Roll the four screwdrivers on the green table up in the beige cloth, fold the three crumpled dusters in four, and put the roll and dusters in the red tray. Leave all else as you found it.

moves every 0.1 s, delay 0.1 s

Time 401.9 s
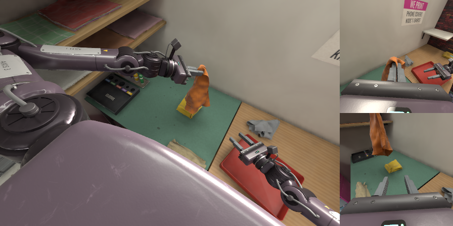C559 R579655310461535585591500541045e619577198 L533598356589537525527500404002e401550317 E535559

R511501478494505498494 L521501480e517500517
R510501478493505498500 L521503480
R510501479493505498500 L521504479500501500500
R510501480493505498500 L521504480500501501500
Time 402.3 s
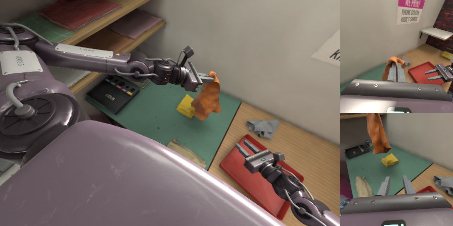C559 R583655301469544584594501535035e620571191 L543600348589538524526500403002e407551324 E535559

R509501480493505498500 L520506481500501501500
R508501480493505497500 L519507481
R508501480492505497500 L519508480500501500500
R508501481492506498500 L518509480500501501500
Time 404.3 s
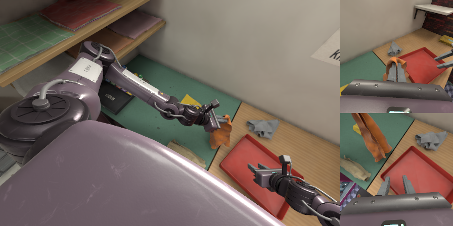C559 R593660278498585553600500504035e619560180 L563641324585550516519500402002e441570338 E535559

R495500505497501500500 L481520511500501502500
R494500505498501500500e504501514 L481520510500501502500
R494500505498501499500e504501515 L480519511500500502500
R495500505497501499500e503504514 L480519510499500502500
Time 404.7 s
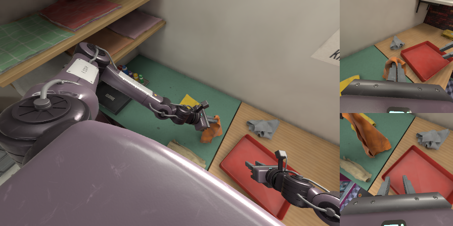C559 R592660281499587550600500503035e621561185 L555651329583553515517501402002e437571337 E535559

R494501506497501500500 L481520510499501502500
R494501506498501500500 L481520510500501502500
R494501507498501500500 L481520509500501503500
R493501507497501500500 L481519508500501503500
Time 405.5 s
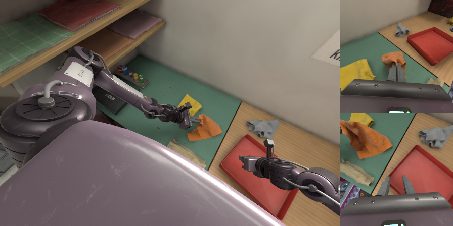C559 R586662287501590543600500499035e622566197 L539669337580559512515501401002e431572334 E535559

R490503512497501500500 L480518508499501503500
R491503511497501500500 L479518509
R491503511498501500500 L479517510500500502500
R490503512498502500500 L478517509500501503500
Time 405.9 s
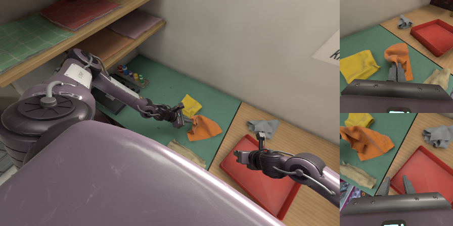C559 R582664293501592539600500497035e622569207 L529677342577563511514500401002e430573333 E535559

R490504512497502500500 L478516510500501503500
R490505512497501500500 L478516510500501503500e502502500
R490506513498501500500 L478515510500502503500e503501501
R490506514498501500500 L479514511500502503500e499504498
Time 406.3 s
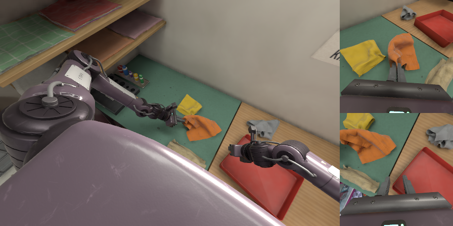C559 R578666299502594535600500495035e620572216 L520685346574566509512500401002e429574332 E535559

R490506514497501500500 L478513511500501503500e495506495
R490506513497502500500 L478512510500501502500
R492504510 L483509507500501502500
R495503506 L490505504
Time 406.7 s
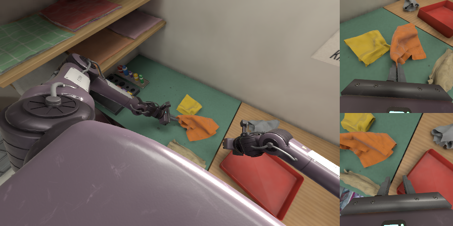C559 R574669305503595531600500493035e616576226 L511691351572568508510500401002e427576331 E535559

L496502501
hold
hold
hold
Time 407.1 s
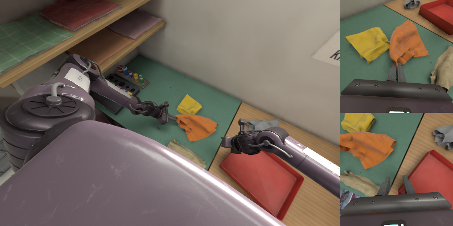C559 R573670306503595531600500493035e615576229 L509692352572569507510501400002e427576330 E535559

hold
hold
R498500501499504501495
R496500502499508502500
R494501503499512503500
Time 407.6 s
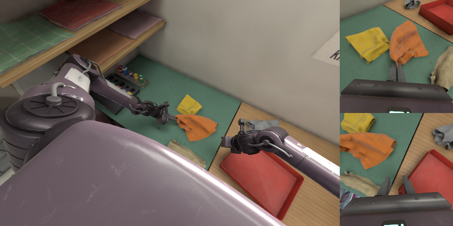C559 R572670307503595530600500490035e614577230 L509692352572569508510501400002e427576331 E535559

R493502505499515504500
R492503506499516504500
R492503506499517504500
R492504505499516504500
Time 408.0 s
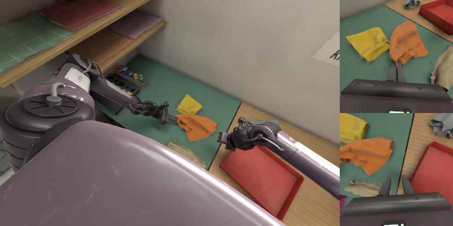C559 R569671309504596528595505469030e611580233 L509692352572569508510501400002e427576330 E535559

R492505506499516503500
R492506505499516503500
R492506506499516504500
R492507506499516504500
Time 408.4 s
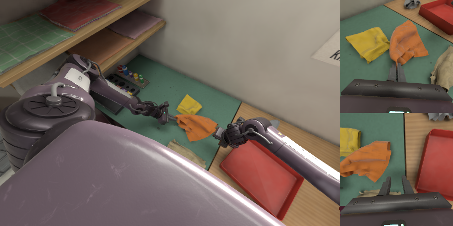C559 R566674312505597525584509446030e606585237 L509692352572569508510501400002e427576330 E535559

R492506506499516504500
R492507505499516504500
R492508506499516504500
R492508506499516504500
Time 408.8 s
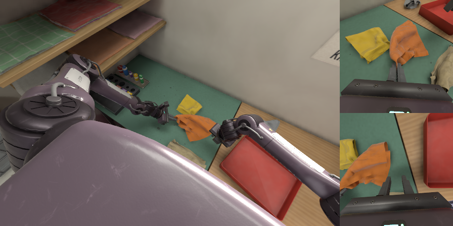C559 R562677316505598522567513427030e601589241 L509692352572569508510501400002e427576330 E535559

R491508506499516504500
R491508506499516503500
R492509506499516503500
R492509506499516504500
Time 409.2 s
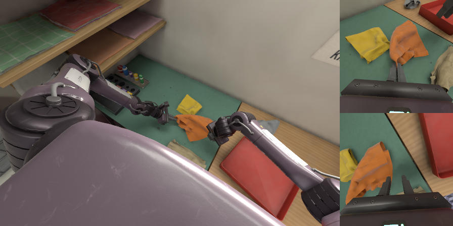C559 R558681319504598518545514412030e594593244 L509692352572569508510501400002e427576330 E535559

R492509506499516504500
R492510506499517503500
R492511507498517502500
R492513507498516502500
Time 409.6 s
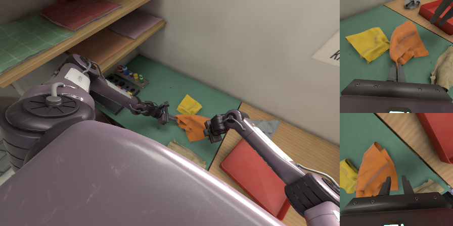C559 R555685322503599516524514404030e588596247 L509692352572569508510501400002e427576330 E535559

R491514507498516503500
R492515506498516503500
R492515506498515502500
R494511504499511502500
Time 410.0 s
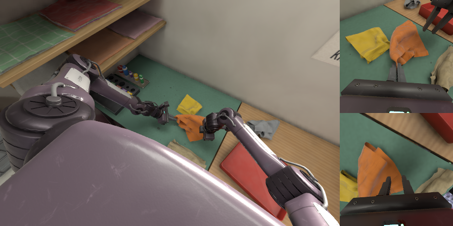C559 R551693326502599510495510401030e578598252 L509692352572569508510501400002e428576330 E535559

R496506502499507501500
R499502499500504500500
hold
R501499498500500500500
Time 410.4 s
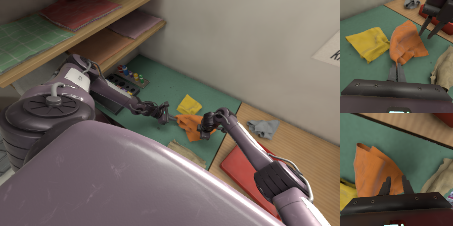C559 R548696328502600508482508402030e572599254 L509692352572569508510501400002e428576330 E535559

hold
hold
hold
hold
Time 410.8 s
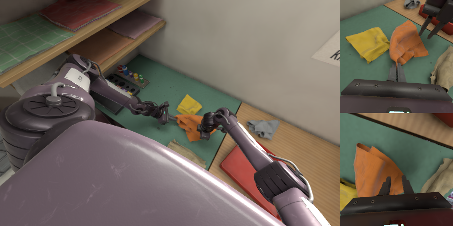C559 R549696328502600508482508402030e572599255 L509692352572569508510501400002e428576330 E535559

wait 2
R501501498e499500504 L500501498e501503501
R500507498e499506504 L500507498e501509501
R500513498e498513503 L500513499e501516500
R500515499e498515502 L500515499e501517500
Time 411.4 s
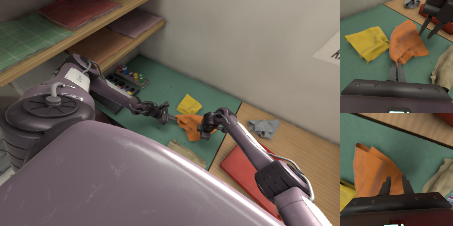C559 R549696328502600508482508402030e572598255 L509692352572569508510501400002e428576330 E535559

R500511499e498511502 L500511499e502513500
hold
R501499498
hold
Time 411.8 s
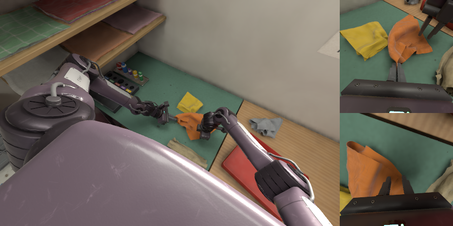C560 R548696328502600508482508402030e572598255 L509692352572569507510500400002e427576330 E535559

hold
hold
hold
hold
hold
